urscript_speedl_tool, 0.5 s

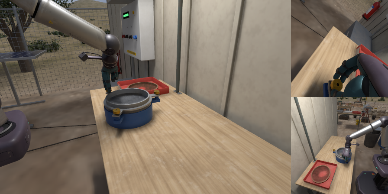R -189 259 741, -1 100 -1, -33 1 94, 19, tips 14 29 124, 24 62 125, 6 63 125, -10 41 57, -22 41 52. Base. Camera 1162, -2 39 92, 100 4 0

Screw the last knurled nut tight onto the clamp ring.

speedl(in_tool([0.000, 0.001, 0.001, 0.00, 0.00, 1.51]), a=5)
rq_move(246)
set_thumb([0.001, 0.007, -0.002])
set_index([0.000, -0.002, -0.002])
set_middle([0.001, -0.002, -0.002])
set_ring([0.000, 0.005, -0.002])
set_little([-0.001, 0.003, -0.003])
set_base([0.000, 0.000, 0.000])
